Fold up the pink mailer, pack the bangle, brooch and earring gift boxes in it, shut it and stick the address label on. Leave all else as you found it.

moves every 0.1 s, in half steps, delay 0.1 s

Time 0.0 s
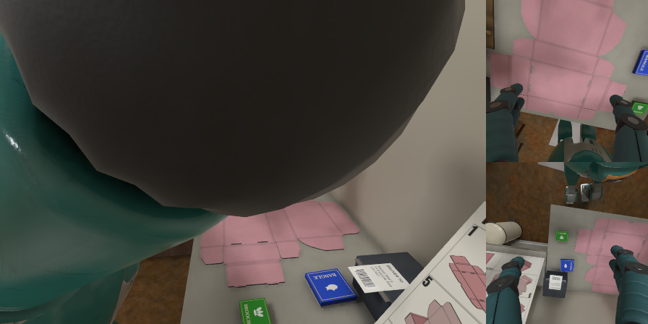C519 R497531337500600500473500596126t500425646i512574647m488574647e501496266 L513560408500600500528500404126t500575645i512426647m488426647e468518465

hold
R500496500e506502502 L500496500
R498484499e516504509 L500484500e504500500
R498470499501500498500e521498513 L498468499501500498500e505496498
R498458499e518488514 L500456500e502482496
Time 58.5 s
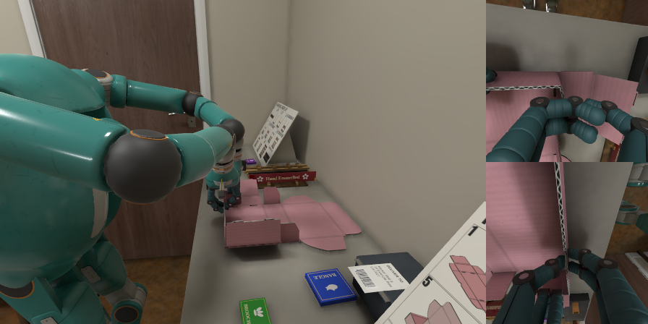C519 R485591414497595532400499492000t500493644i512507646m488507646e469526323 L491595438498599517492483598000t500531629i512525596m488522597e454525491

R500514500 Li500492508
R500516500498500500500 Li500492505
R500516500 Li500491504
Li500492505
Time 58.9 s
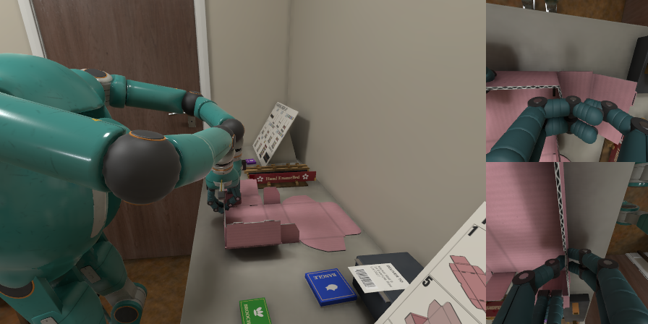C519 R485592414497595532400500491000t500493644i512507646m488506646e469526323 L491595438498599517492483598000t500531629i512522595m488522597e454524491

Li500493508
Li500495512
Li500497510
Li500499509
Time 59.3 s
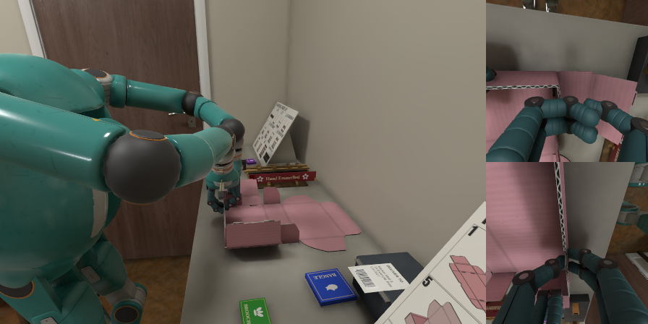C519 R485592414497595532400500491000t500493644i512507646m488506646e469526323 L491595438498599516492483598000t500531629i512520595m488522597e454525491

Li500500507
L500502502i500502506
L504480502
L528466503502500494500i500502505
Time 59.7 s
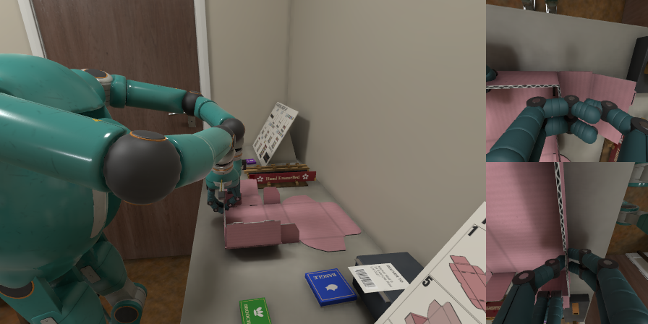C519 R485592414497595532400500491000t500493644i512507646m488507646e469526323 L491594438497599517492483598000t500531629i512522599m488522597e454524491

L562464507501500488500i500501499
R502516500 L584480508501500486500i500500496
L594490509503500484500e514484469
L594502509503500482500i500499497e514490467
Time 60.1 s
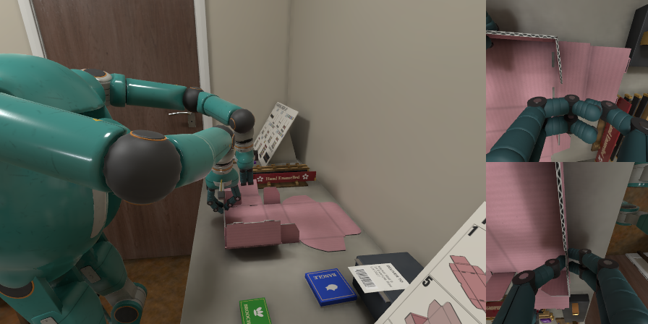C519 R485592414497595531400500491000t500493644i512507646m488507646e469526323 L505588440506598518490483598000t500531629i512523599m488522597e456521488

L594510509501500480500e512500467
L592518508501500478500e510510462
L592520508503500476500e508512458
L588530506503502478500e506518452
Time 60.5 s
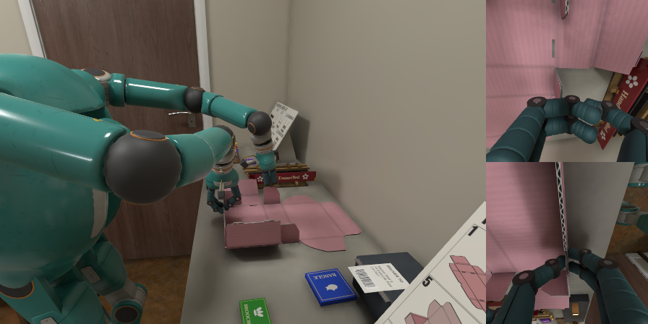C519 R485592414497595531400500491000t500493644i512507646m488507646e469526323 L526589441520596519487483598000t500531629i512522597m488522597e459520480

L582540506501502480500e505526446
L558544505501500484500e500528456
L524548503e497526474
L496538500
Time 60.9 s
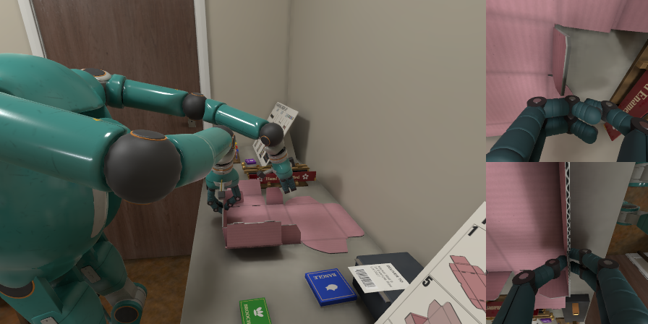C519 R485592414497595532400500491000t500494643i512507646m488507646e469526323 L541597443532593520486484598000t500531629i512522597m488522597e460525469

L480518499
L478502499500500502500
L478496497500500506500
L478492495500502508500i500499501
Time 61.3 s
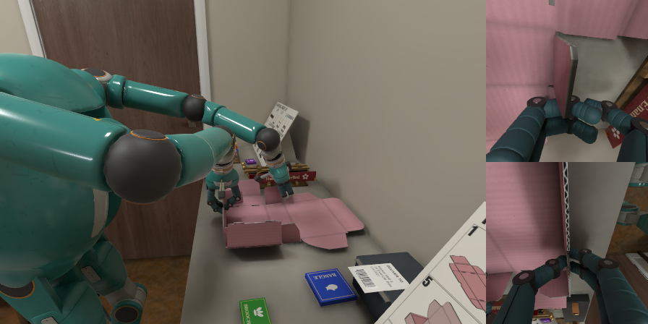C519 R485592414497595531400500491000t500494643i512507646m488507646e469526323 L538599443531593520485484598000t500531629i512522597m488522597e460526471

L476490497499502512500
L472488497497500514500
L468488494499500512500
L464490494499502512500
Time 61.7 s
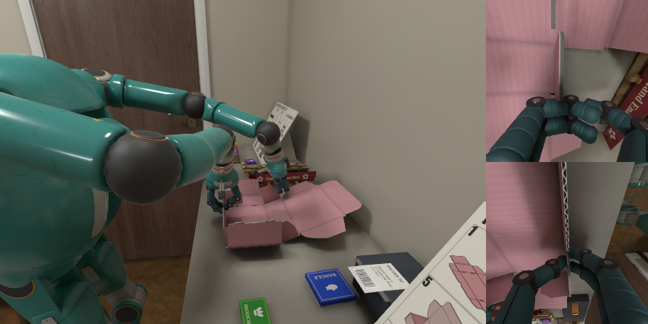C519 R485592414497595532400500491000t500494643i512507646m488507646e469526323 L533595442524595519487484598000t500531629i512521598m488522597e460524473

L462492496499500514500
Rt500524485m500476487 L462494496499500512500i500501500
L460496494
L458498496
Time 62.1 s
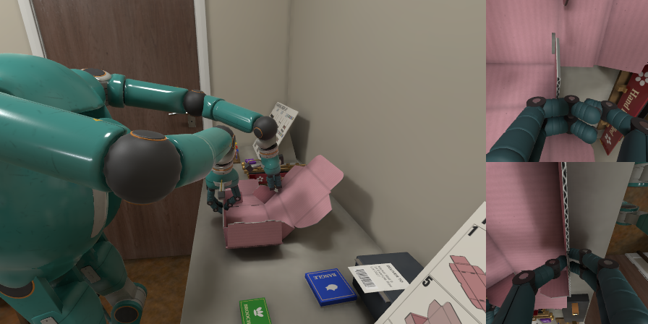C519 R485592414497595532400500491000t500494643i512507646m488507646e469526323 L526592441516597519488483598000t500531629i512522597m488522597e459522476

L458502496
L460506498i500499502
L462512498i500498503
L466516498i500498504
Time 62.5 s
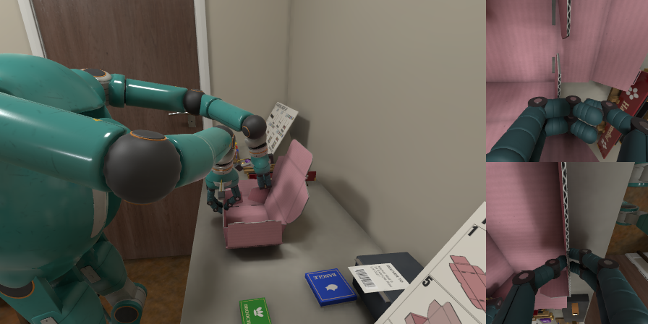C519 R485592414497595532400500491000t500494643i512507646m488507646e469526323 L518592441516597519488483598000t500531629i512523596m488522597e458522482

L470518499i500497505
L474518499i500497505
L476520499i500497504e496502510
L484518499
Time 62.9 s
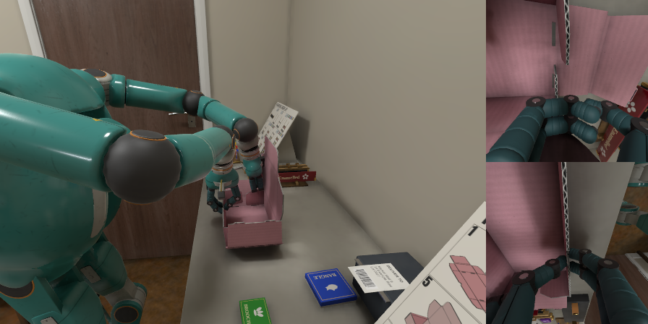C519 R484592414497595532400500491000t500494643i512507646m488507646e469526323 L512594440516597519488483598000t500531629i512521598m488522597e456524486

Li500498502
L496514500i500499502
Li500500503
Li500501503m500499500
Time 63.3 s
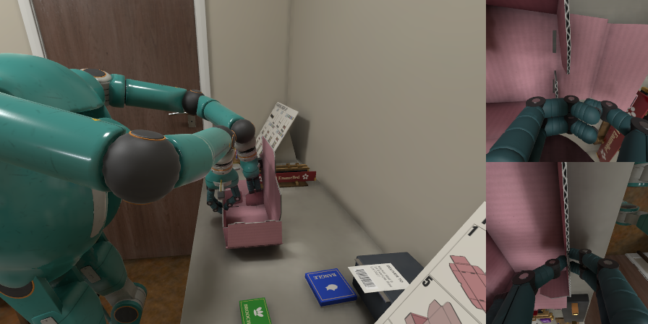C519 R484592414497595532400500491000t500494643i512507646m488507646e469526323 L510594440516597518489484598000t500531629i512521597m488522597e456523487

Li500501504m500499501
Lm500498502
Lm500498503
Li500498503m500497505
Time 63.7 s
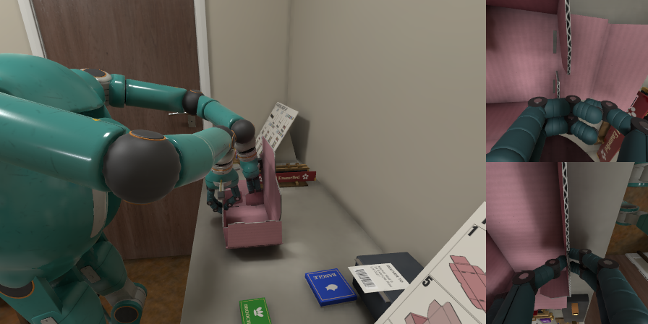C519 R484592414497595532400500491000t500494643i512507646m488507646e469526323 L510595440516597518489483598000t500531629i512523598m488522596e456523487

L504510502i500497502m500497505
R508516498 L510510502
R512516501 L506512502500500502500i500499499m500501500
R512516501 L498514502500500504500i500499500
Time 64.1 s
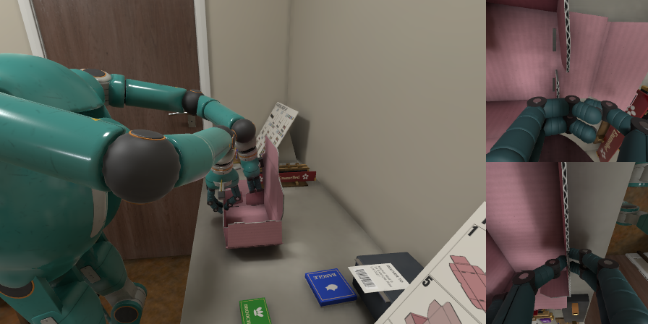C519 R485592414497595532400500491000t500494643i512507646m488507646e469526324 L511594440516597518488484598000t500531629i512522597m488521598e456523486

R510516500 L490516502502500506500m500502499
L484514501502500506500i500498502
L478514501500500510500i500498503m500500502
L472514501499500516500i500499502m500498505
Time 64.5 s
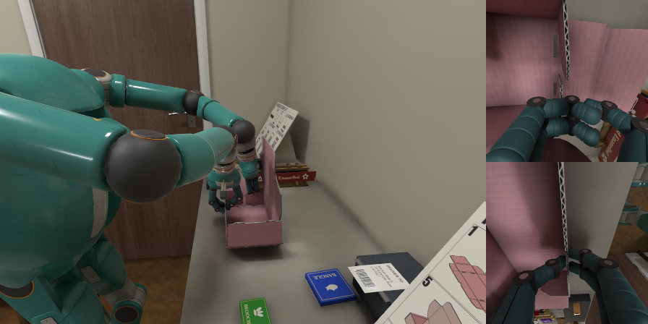C519 R486592414497595531400500491000t500494643i512507646m488507646e469526324 L508595440514597518489484598000t500531629i512521597m488524594e456523487

L468516500499500520500i500501500m500496508
L470518499499500522500m500494511
L478520499499500518500m500493512
L488520499m500492511
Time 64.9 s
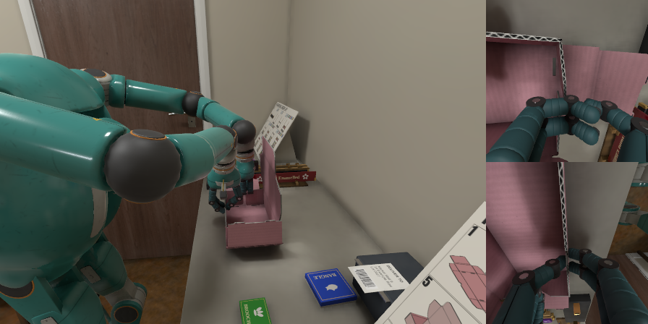C519 R486592414497595531400500491000t500494643i512507646m488507646e469526324 L502596439501599517491484598000t500531629i512521598m488523597e456524487

L494522502m500492510
L498520502
Lm500494508
L498520502502500504500m500495508
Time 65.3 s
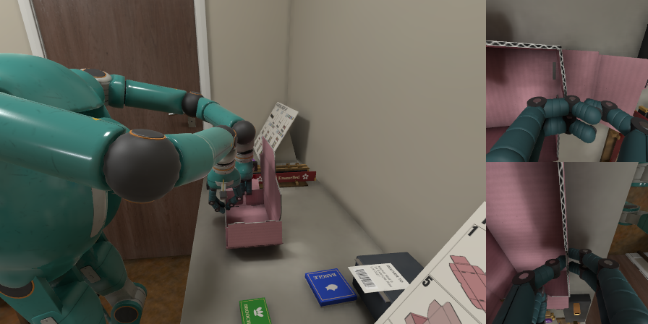C519 R486592414497595531400500491000t500494643i512507646m488507646e469526324 L501596439500599516491484598000t500531629i512522597m488521598e456525487

Rt500523487m500477488 Li500499501m500497508
R504510500t500511494i500489495m500489495 Li500499502m500498508
R504502500t500499500i500500501m500500501 Li500498503m500499508
R504500500t500499500i500502500m500502500 Li500498504m500500507
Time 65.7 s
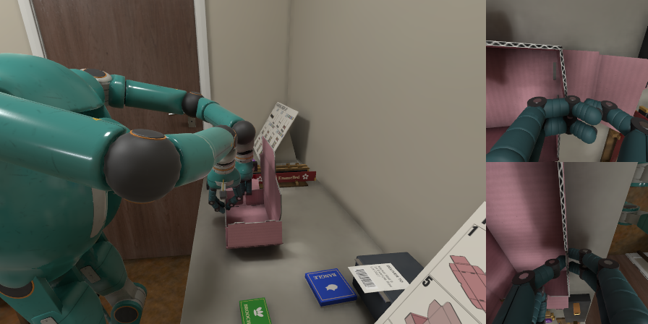C519 R486592414497595531400500491000t500493644i512507646m488507646e469526324 L501596439500599516491484598000t500531629i512522596m488522597e456525487

R504500500t500498500i500503500m500503500
R504486498t500497499i500503499m500503499
R502464494t500490501i500509500m500509500 Li500500501m500497499
R505446486502506502500t500484501i500515500m500516500 Lm500495498
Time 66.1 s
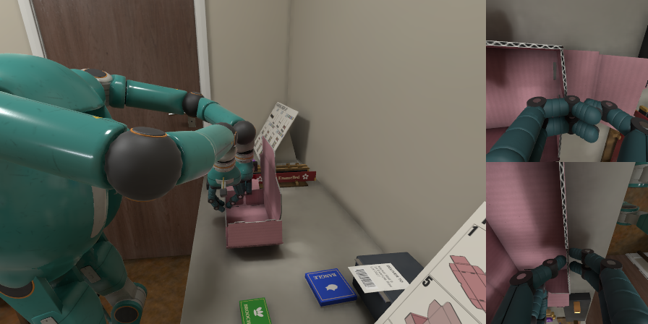C519 R486589413497595531400500492004t500490644i512511646m488511646e469525324 L501596439500599516492484598000t500531629i512522597m488524598e456525487

R509436474502516504500t500485502m500514501 Li500500502m500494499
R513446471502526508500 Li500499504m500494502
R517462471502532510500 Li500497506m500495507
R519480473502534510500t500498500 Li500496507m500496511
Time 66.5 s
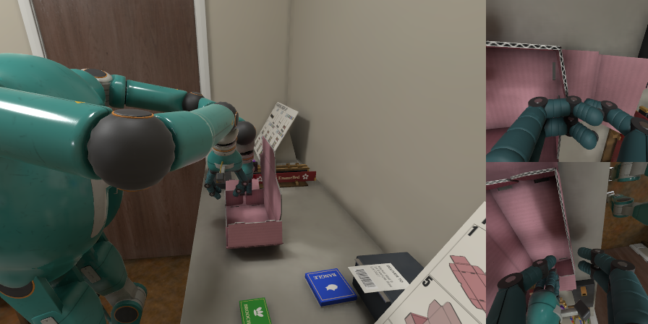C519 R488577408498595533400496506033t500474646i512525646m488525647e469519318 L501597439500599517492483598000t500531629i512523596m488520592e456525487

R519486473502534510500
R519488471501536512500e493488474
R521486473504536510500
R521486473504534510500
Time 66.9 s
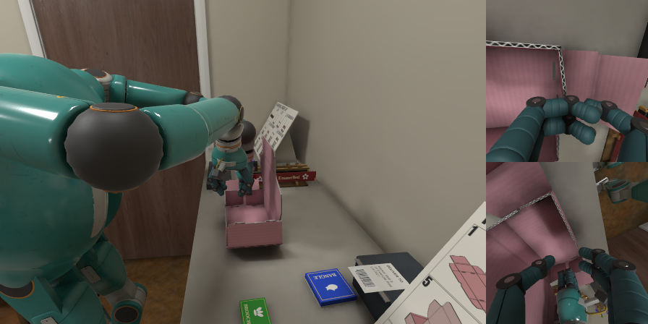C519 R492573402500594534406488532035t500473646i512525646m488525647e468516312 L501596439500599516492484598000t500531629i512522598m488520596e456525487

R519488473502534510500
R521488473502534510500
R521488473502534510500
R519488473502534510500
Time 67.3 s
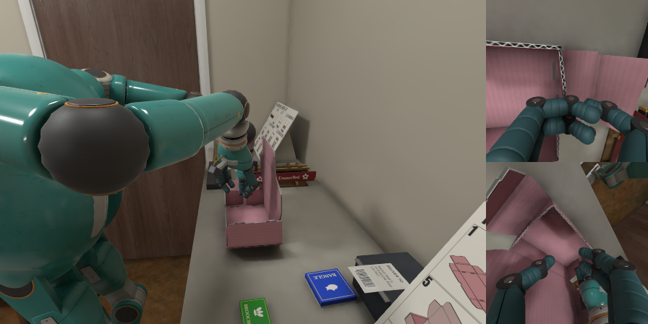C519 R496569396502593536419481555035t500473646i512525646m488525647e466515307 L501596439500599516492484598000t500531629i512522598m488520597e456525487

R519486473504536510500
R519486473504536508500
R521488473502534508500
R521488473502534510500
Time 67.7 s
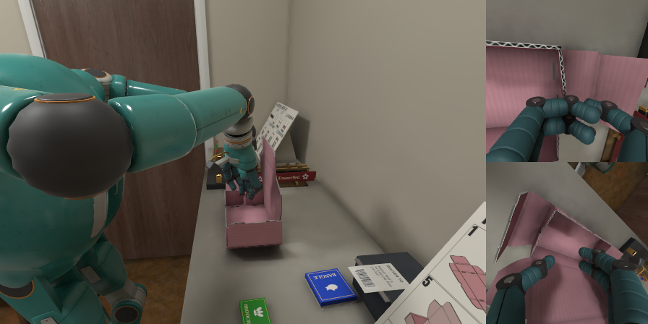C519 R500566390506593537438475574035t500473645i512525646m488525647e464513303 L501596439500599516492484598000t500531629i512522598m488520597e456525487

R521486473502534510500 L498520502
R519486473502534510500
R519488473504534510500e491484484
R522490467506534510500
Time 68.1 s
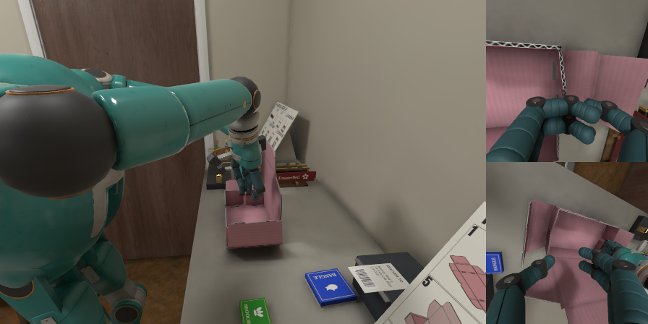C519 R504563384508593536461469587035t500473645i512525646m488525647e462511299 L501596439500599516492484598000t500531629i512522598m488520597e456525487

R522490459508534510500
R521498445516526511500
R517510429524516509500
R512526424532506508500
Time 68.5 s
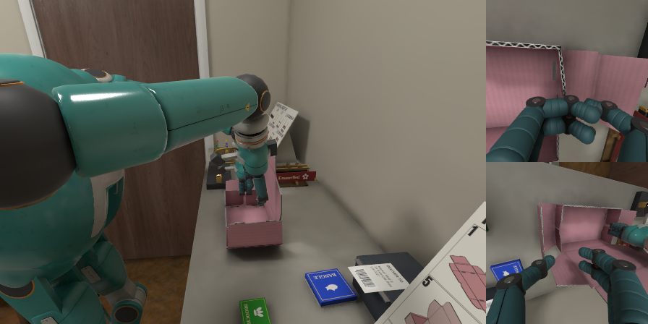C519 R508561373509590543483459590035t500473645i512525646m488526647e457510292 L501596439500599516492484598000t500531629i512521598m488520597e456525487

R509538432536498506500 Li500501499m500504501
R508554448536496504500 Li500501498m500506500
R505568470536494502500 L498520502m500507499
R503568486530494501500 Lm500505502
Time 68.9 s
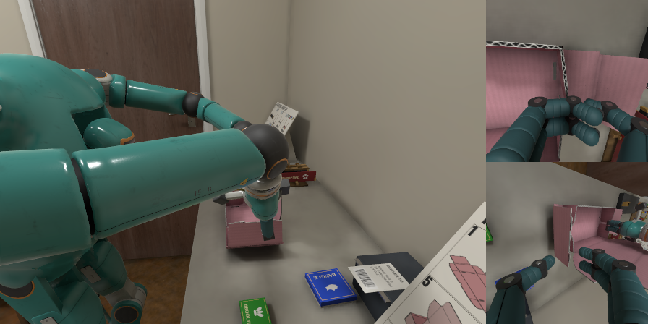C519 R510570360506576564485437576035t500473645i512525646m488526647e446519281 L501597439500599516492484598000t500531629i512523595m488525594e456525487

R502554494522496501500e488546503 Li500498504m500499506
R502532498514500501500 Li500497508m500493510
R500516498
hold
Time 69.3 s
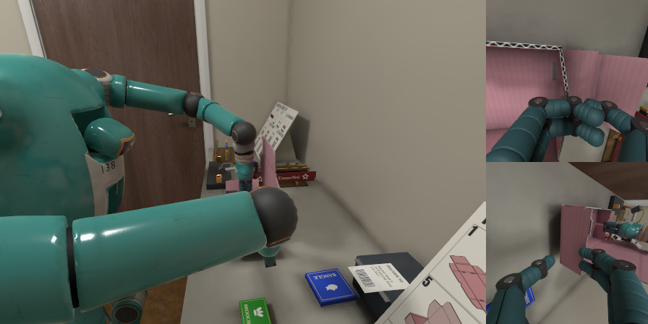C519 R510580359504566575484426565035t500473645i512525646m488526647e443529281 L501597439500599517491483598000t500531629i512523596m488527595e456525486

Li500498502m500492502
Li500497502m500491502
Li500497503m500491502
Li500496505m500493506
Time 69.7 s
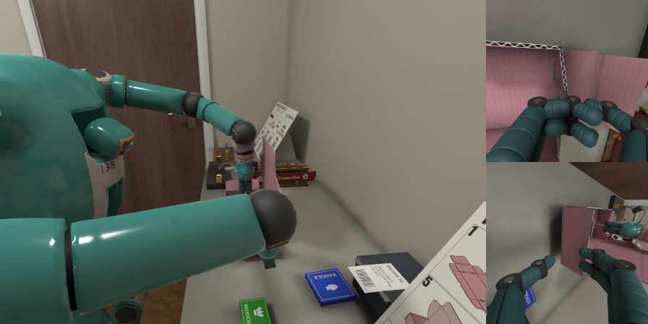C519 R510580359504566575484426566035t500473645i512525646m488526647e443530281 L501597439500599516492484598000t500531629i512522595m488520593e456525486

Li500496507m500496510
Li500497508m500499508
hold
hold
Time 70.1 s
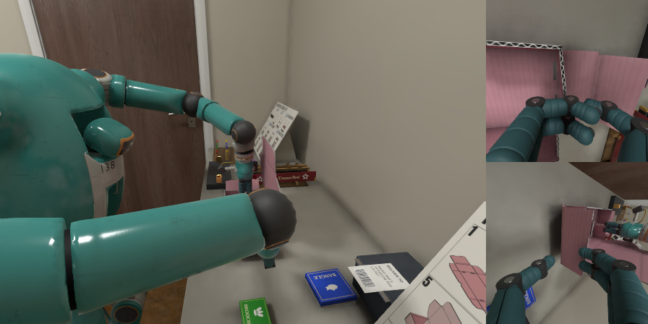C519 R510580359504566575484426566035t500473645i512525646m488526647e443530281 L501596439500599516492484598000t500531629i512521597m488518596e456525487

R502518508502498502500
R501536516504498502500
R499554522506498500500
R501558526508500500500
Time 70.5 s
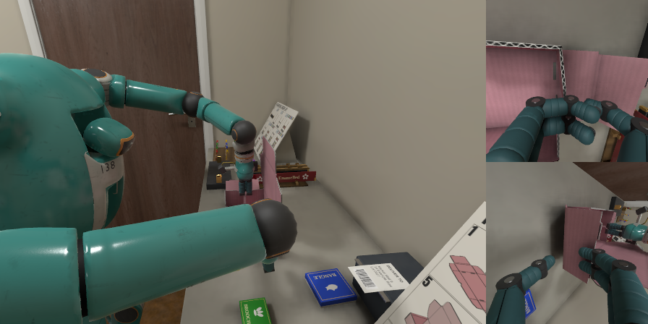C519 R510585361503565576484425564035t500473645i512525646m488526647e443532283 L501596439500599516492484598000t500531629i512521598m488519596e456525486

R498544538508500500500
R498520550
R498496544e514498511
R498484536m500499500e514488505
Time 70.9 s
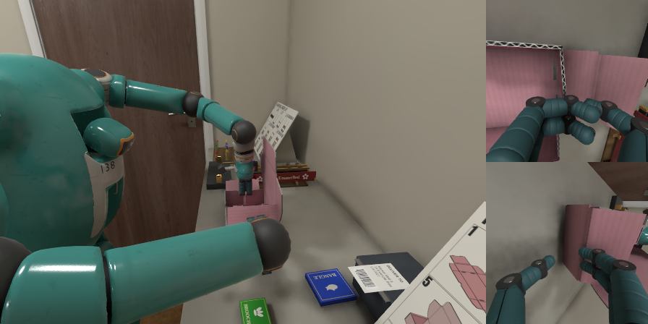C519 R509591370503561580483422560037t500473645i512525646m488528647e444540287 L501596439500599516492484598000t500531629i512521598m488519596e456525486

R499480526m500498500e510488502
R501478520e508488502
R501480520i500502501e508490504
R499484524e508492504
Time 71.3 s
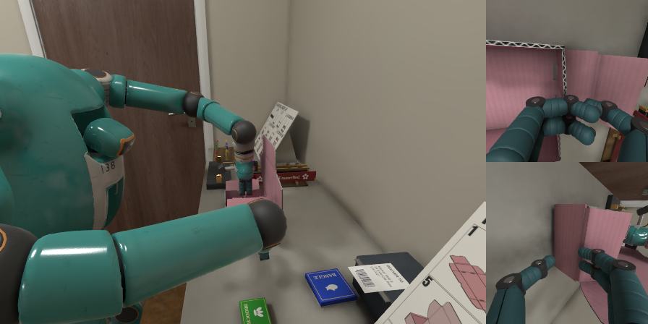C519 R508587375502561579484422561035t500473645i512524646m488525647e446538288 L501596439500599516492484598000t500531629i512521599m488519596e456525487

R499486526e510494506
R499490530i500505502e512496509
R498494538494500500500i500507502m500504501
R498496536484502499500i500510503
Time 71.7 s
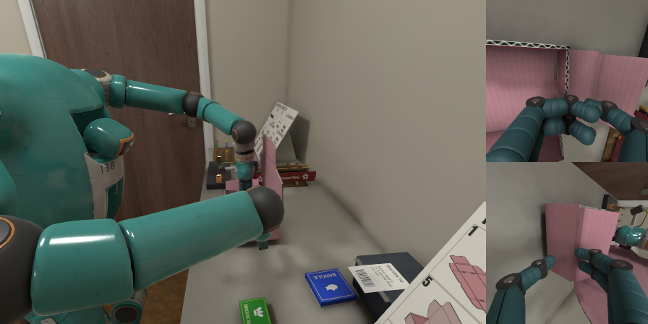C519 R508584379502561579484422561032t500473645i512518644m488525647e448536289 L501596439500599516492484598000t500531629i512521599m488520596e456525486

R499498530474504499500i500513504m500501500
R499502522468504498500i500515505
R501502516464506496500i500517505
R501502514464506496500i500517504
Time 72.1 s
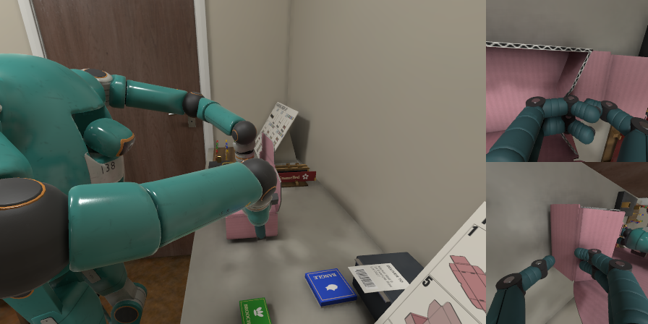C519 R508584384505576565484436575033t500473645i512520646m488526647e453529292 L501597439500599516492484598000t500531629i512521599m488519598e456525486

R501502512464506496500 L496514502i500501497m500506498
R502506508462506496500i500505500 Li500502495m500506496
R502508508462506496500i500502500e534464546 Li500503494m500504497
R502508508464506496500i500498499e532468550
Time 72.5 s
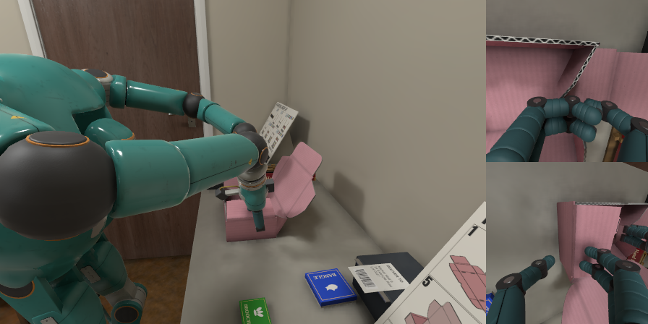C519 R508584386509590543486459590041t500473645i512535648m488526647e460521298 L501598439499599517491483598000t500531629i512522595m488522598e456526486

R502514506464506496500i500496500 Li500501500m500499500
R504522504462508494500i500495500 Li500498505
R508528502460508490500i500493501 Li500496510
R510534500461506488500i500493502 Li500493513
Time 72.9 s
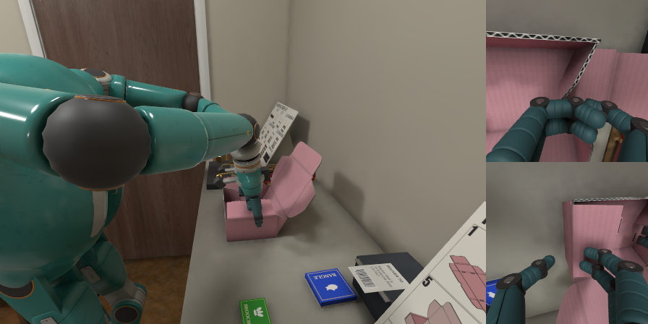C519 R508583387515597521488481597039t500473645i512532645m488526647e466514308 L501598439499599517491483598000t500531629i512524594m488522597e456526486

R510538496465498484500i500493503 Li500493513
R508542492471490485500i500495505 Li500493511
R503544488475482485500 Li500496505
R501546484475474485500i500503507 Li500501497
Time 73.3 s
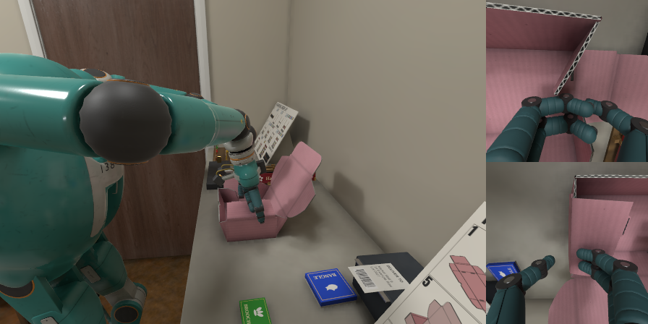C519 R509582389525597505482500598032t500473645i512520642m488524646e470511317 L500599439498599517491483598000t500531629i512517607m488522597e456526486

R499546482475472487500i500509508 Li500506488
R499548482477472487500i500514509m500504503 Li500507487
R499548482479472487500i500519509m500506504 Li500506487
R499552480479470489500i500523510m500509504 Li500505488
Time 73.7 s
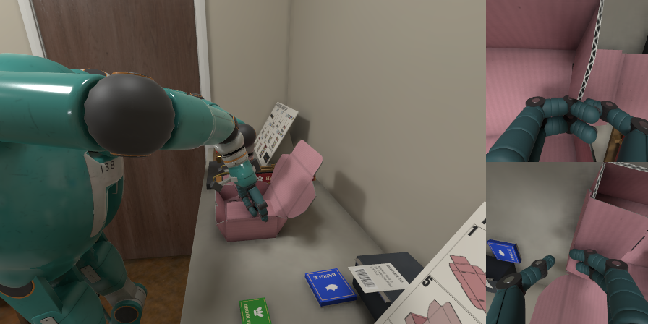C519 R509583389537593500463515592025t500473645i512511642m488520644e470509319 L500599439499599517491483598000t500531629i512522596m488522597e456526486

R501554480477470489500i500528509m500511504e504510508 Li500504493
R503558480479474489500i500532509m500513504 Li500502501
R501546488484482493500i500530505m500515505 Li500498507
Ri500503498m500511502 Li500496508
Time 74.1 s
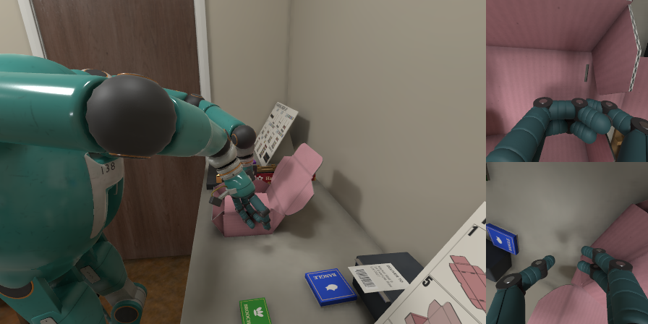C519 R509590386544590497447528580041t500473645i512535651m488526647e471510319 L500600439498599517492483598000t500531629i512526589m488522597e456527486

R500496502i500490496 Li500496506
Ri500486496m500502500
Ri500491497m500500499 Li500499502
Rm500498499
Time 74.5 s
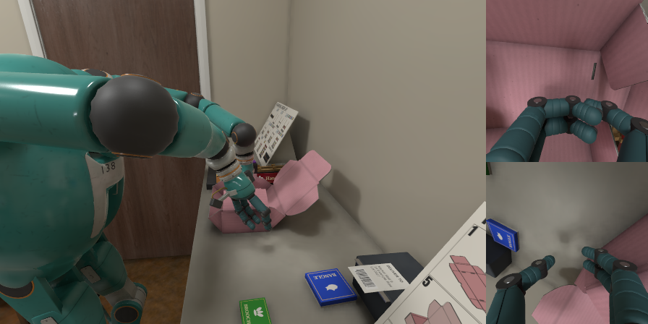C519 R510589386546589496446531578041t500473645i512529648m488533649e471510320 L501598439499599517492483598000t500531629i512522596m488522597e456526486

Rm500497499 L498508500
R498508500m500497499 L496510500
Rm500497499 L496512500
Rm500497499
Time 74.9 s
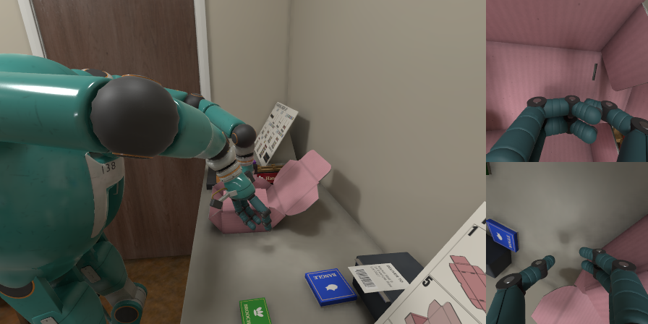C519 R510590386546589496446531578038t500473645i512526647m488529647e471510320 L501599439499599517492483598000t500531629i512522597m488522597e456526486

R500506500m500497499
hold
R500504500
hold
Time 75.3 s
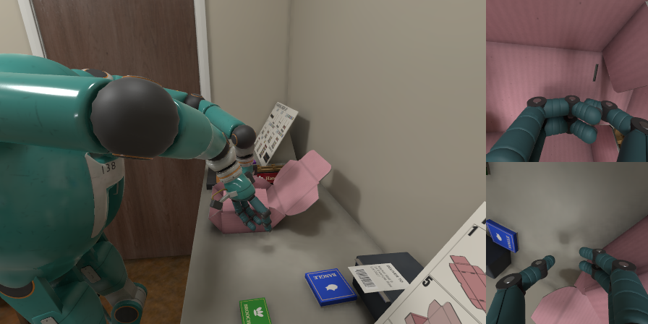C519 R510590386546589496446531578036t500473645i512526647m488526646e471510320 L501600439499599517492483598000t500531629i512522597m488522597e456527486

R500504500500498498500
R502506498494488494500
R504510496486476489500
R508508496485470487500 L498502500
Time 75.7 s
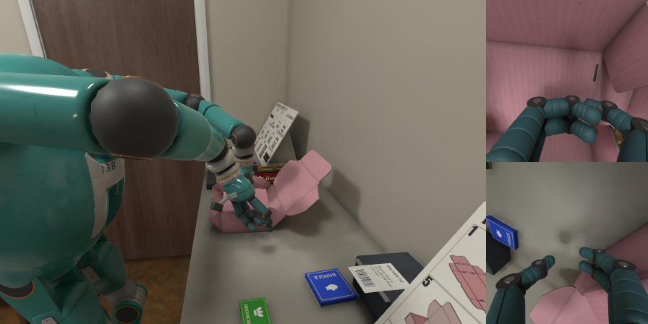C519 R510590386549587497443535574036t500473645i512526647m488525646e471510319 L501600439499599517492483598000t500531629i512522597m488522597e456527486

R508508496487470485500m500501501
R504508494489474487500
R498506496488480491500
R498502496490486492500
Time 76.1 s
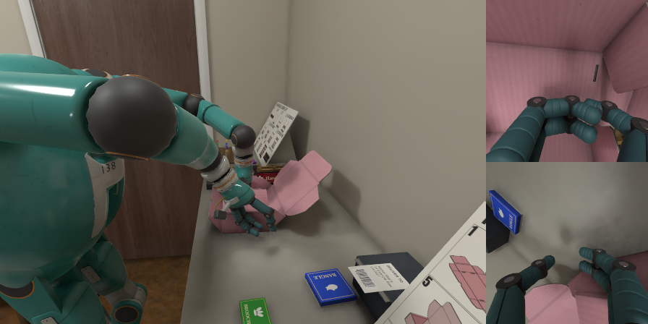C519 R512592385558582500433548556036t500473645i512526647m488526647e470510319 L500600439499599517492483598000t500531629i512522597m488522597e456527486

R498500498494488494500
R498498498
R498492500498496498500
R498490502496494496500
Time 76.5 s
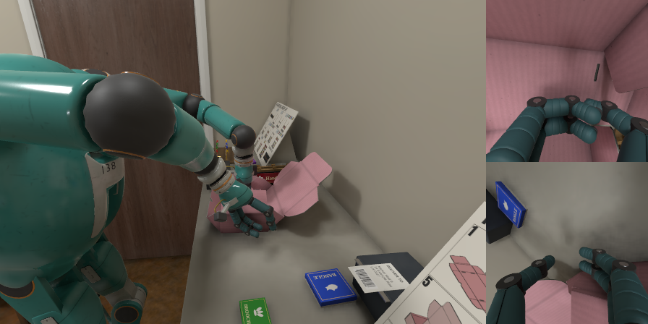C519 R511591384561579501431552550036t500473645i512526647m488526647e470509318 L500600439499599517492483598000t500531629i512522597m488522597e456527486

R498492502494490496500
R500494504496490496500m500500499
R500496504496492498500
R500502504498496498500
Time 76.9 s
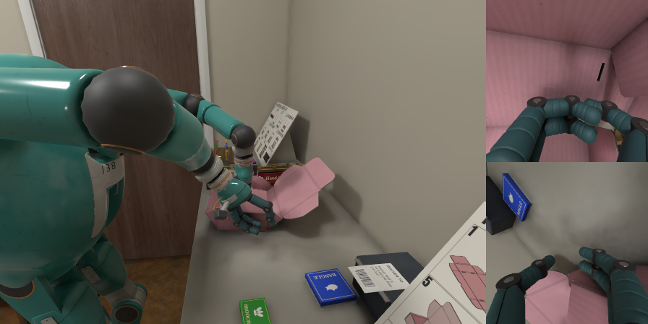C519 R511589385563577503429556543036t500473645i512526647m488526647e470508318 L500600439499599517492483598000t500531629i512522597m488522597e456527486

R500508504m500501500
R498512502
R498512500498496500500
R500514498494492496500
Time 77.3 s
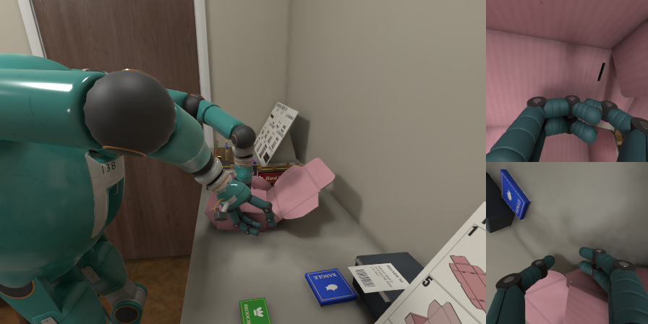C519 R511590385564577504429557542036t500473645i512526647m488526646e470508318 L500600439499599517492483598000t500531629i512522597m488522597e456527486

R500514498494488494500
R498514500494488494500
R498510498494490496500
R500502500496492498500
